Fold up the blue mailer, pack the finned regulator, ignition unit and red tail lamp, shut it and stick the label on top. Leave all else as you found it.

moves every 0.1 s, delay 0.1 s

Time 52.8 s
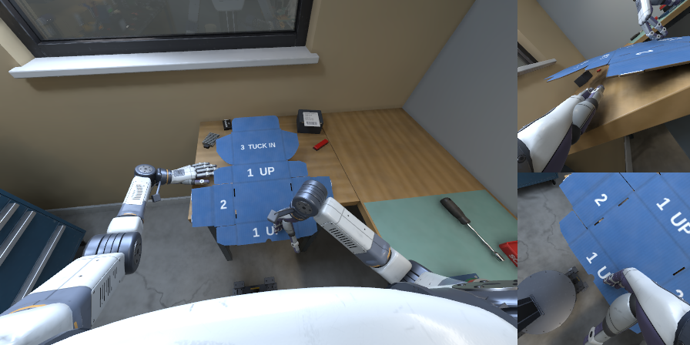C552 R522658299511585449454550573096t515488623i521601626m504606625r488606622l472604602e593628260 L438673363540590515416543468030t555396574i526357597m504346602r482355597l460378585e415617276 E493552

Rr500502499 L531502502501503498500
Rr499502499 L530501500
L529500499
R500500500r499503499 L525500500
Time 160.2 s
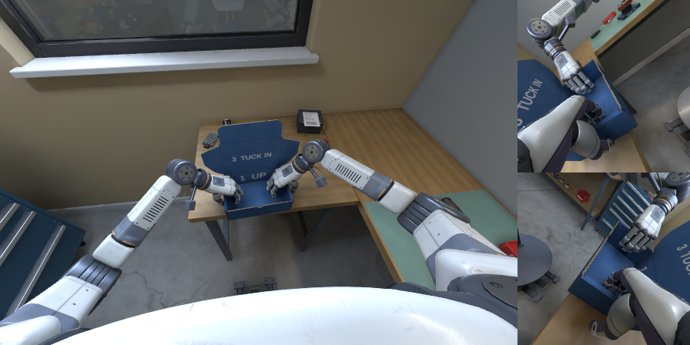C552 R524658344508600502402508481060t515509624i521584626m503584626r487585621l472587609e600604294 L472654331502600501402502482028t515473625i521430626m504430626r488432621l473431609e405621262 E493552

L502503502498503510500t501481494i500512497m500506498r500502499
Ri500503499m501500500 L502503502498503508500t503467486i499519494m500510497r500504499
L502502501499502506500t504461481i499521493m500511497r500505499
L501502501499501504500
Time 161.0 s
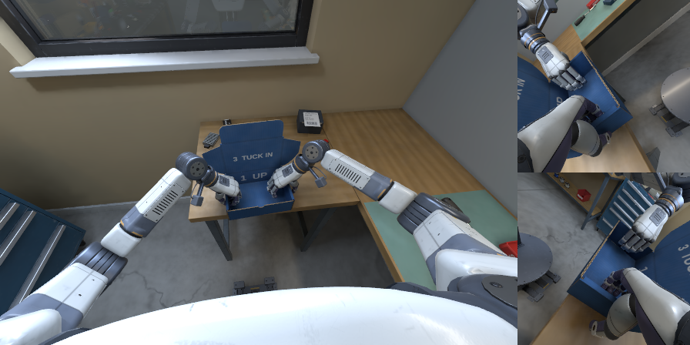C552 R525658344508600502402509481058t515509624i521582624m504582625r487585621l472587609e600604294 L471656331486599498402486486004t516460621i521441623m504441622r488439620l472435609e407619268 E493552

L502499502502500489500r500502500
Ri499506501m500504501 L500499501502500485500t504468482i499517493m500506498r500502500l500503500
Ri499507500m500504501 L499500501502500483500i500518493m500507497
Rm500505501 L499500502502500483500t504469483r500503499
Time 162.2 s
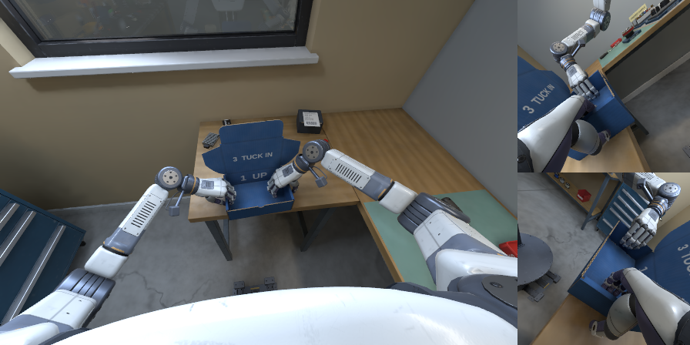C552 R525658344508600502402508481059t515509624i521583625m504584625r487585621l472587609e600604294 L469655331528596504405528488003t515458621i520440625m504440624r488440621l472438609e403623255 E493552

L501501502500499500500
L502506501500499502500
L503512501500500505500t502472484i497519491r500507497l499503499
Ri499509501m500504502 L503517501499500507500
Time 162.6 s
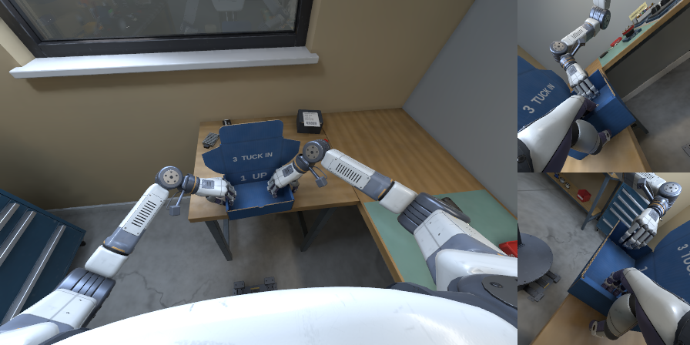C552 R525658344508600502402509481060t515509624i521584625m504585625r487585621l472587609e600604294 L469656331526596504404527487003t517458622i523440625m504440624r488441621l473438609e403623256 E493552

L503520501498500506500t504469482i497518492r500504499l500502500
Ri500510500 L502520502498499504500
L502519501
hold
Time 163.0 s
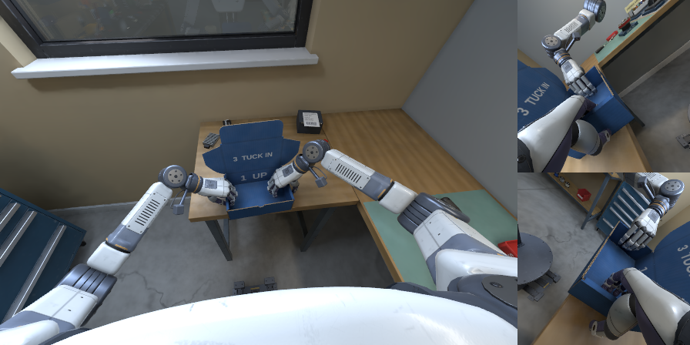C551 R525658345508600503402509482060t515509624i520583626m504586626r487585621l472587609e600604295 L469657332520598504403520488002t517457621i522440624m504440624r488440621l473439609e403623258 E493552

Ri501510499
Rm500503500
hold
Ri501506499 Lt503474486i498516493m501507497
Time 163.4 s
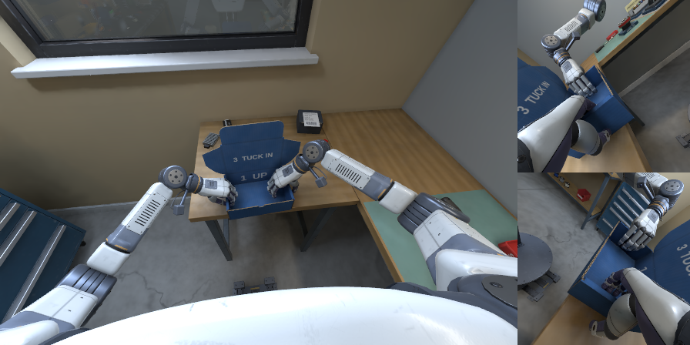C551 R525658345508600503402509482062t515509624i520587626m504585626r487585621l472587609e600604295 L470657332520598504403520487002t517457621i522440624m504440624r488440622l473439609e403623258 E493552

L503512502498499501500t501489496i499507498m500503499r500502499l500501500
Ri502503500m499502501 L502506503498498501500t500501500i500499500m500499500r500499500l500499500
L502502503t500503500i501497500m500497500r500497500l500497500
Ri501502500 L502498503499498501500t500504500i501495500m500495500r500495500l500497500
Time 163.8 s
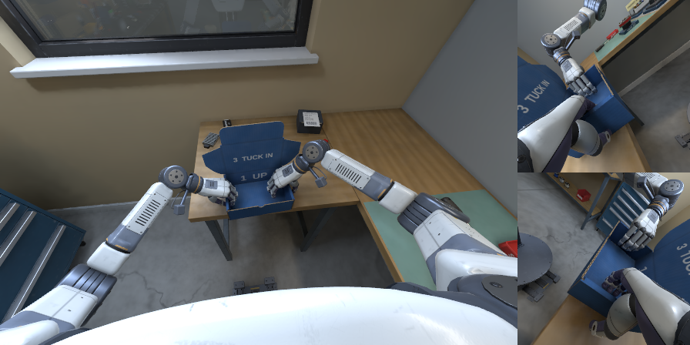C552 R524658344508600502402508481062t515509624i521588625m505585625r487585621l472587609e600604294 L470657332519598503403519486006t517460621i521439625m504439624r488439622l473438609e403623258 E493552

L501496502t499509502i500493501m500494501r500492500l500491500
Ri501501500 L500496502t498512503i500496501r500494500l500493500
Ri501500501 L499494501499499501500t498511503
Ri500499501 L499489502499498502500t499506501i499500500
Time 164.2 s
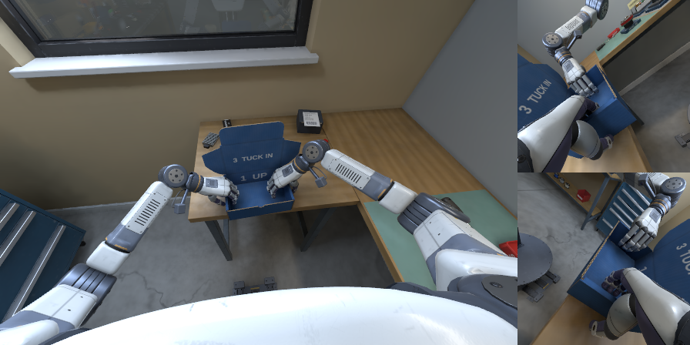C552 R524658344508600502402508481062t515509624i521588625m504585625r487585621l472587609e600604294 L470655332518598503403518485024t515471624i522432625m504433625r488431622l473429609e403622258 E493552

L498476502499497505500m500499500e498495506
Ri500498501 L498464503499495507500
L497461501498492509500
Ri500498500 L495469498496490511500
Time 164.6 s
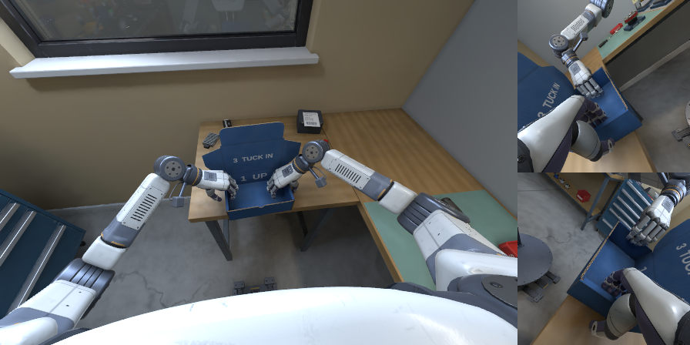C552 R524658344508600502402508481062t515509624i521587626m504584625r487585621l472587609e600604294 L469645332511599503403511479028t515475624i521432625m504432625r488431622l473429609e402621260 E493552

Ri500497500 L494486496496491509500
Rm499503501 L495501496497493505500
Ri500496500m499503501 L497512497
L498514499
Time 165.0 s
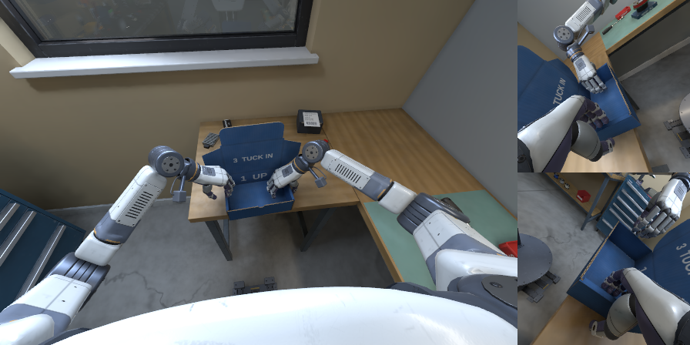C552 R524658344508600502402508481061t515509624i521587625m504584625r487585621l472587609e600604294 L466640330501600499405500468028t515475624i521432625m504432625r488431622l473429609e400618262 E493552

Ri500496501 L499514501i500499500
Ri500495501 L498518501m500499501
L497521501m500498502
Ri501494500 L495524501i500497501m500497503
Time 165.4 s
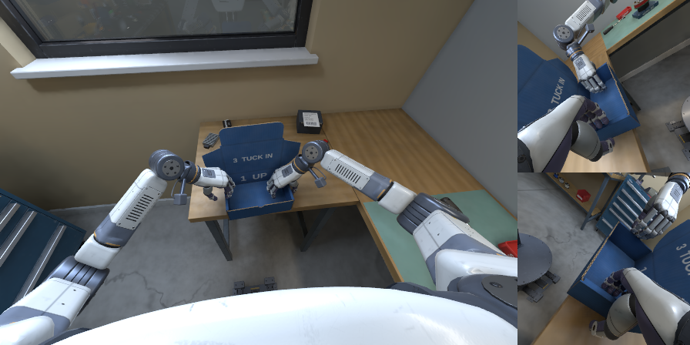C552 R524658344508600502402508482061t515509624i521587626m503584626r487585621l472587609e599604294 L467641330503600501405503468026t515475624i521434624m504434623r488431622l473429609e399619261 E493552

L495524500i500496502m500496504
Ri501493500m500504500 L494524500i500495502m500495505
Ri501493500 L494524500496500504500i500494502m500494505
Li501493503m500494506
Ri501493500m501503501 Lm500493506
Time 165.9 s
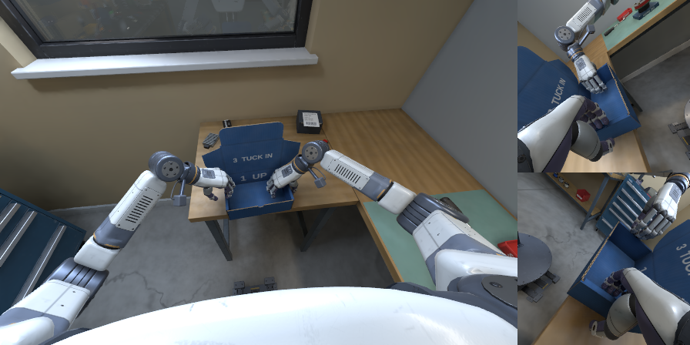C551 R524658345508600502402508482061t515509624i521586625m503585625r487585621l472587609e599605295 L467642331504600502405504468025t515475624i521435624m504434622r488431622l473429609e399619261 E493552

R503507501499499497500t500505500m501496500r500495500l500495500 Li500492503m500493506
R505499502499497498500i500494500m501495500 Lm500492506
R507493502498494501500t500505500i500495500r500495500l500496500 Li500491502m500492506
R506489502498491506500t500504500i500495500m500495500r500495500l500496500 Lm500491506
